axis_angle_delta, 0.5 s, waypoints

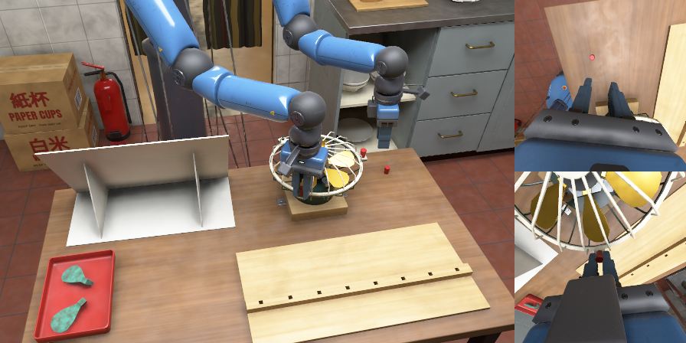R 609 -76 149, 0 1 -100, 84 54 0, 13. L 587 230 139, 7 4 -100, 71 -70 2, 32. Base. Camera 1167 -622 901, -60 45 -67, 61 80 -1

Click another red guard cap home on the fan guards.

right position: 0.0 0.0 0.4; rotation: -0.39 0.92 0.05 0.1; gripper: 0.0
left position: -0.5 3.6 -9.2; rotation: 0.31 -0.15 -0.94 9.1
base: 0.0 0.0 0.0
